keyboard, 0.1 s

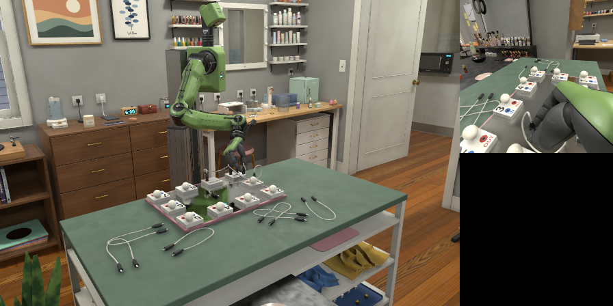R 40 485 1369, 38 80 -47, -74 -4 -67, 0, tips 16 36 124, 16 59 125, 7 44 65, -10 42 58. Base. Camera 1415, -1 29 96, 100 2 0

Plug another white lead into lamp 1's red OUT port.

> d1 f8 q2 x1
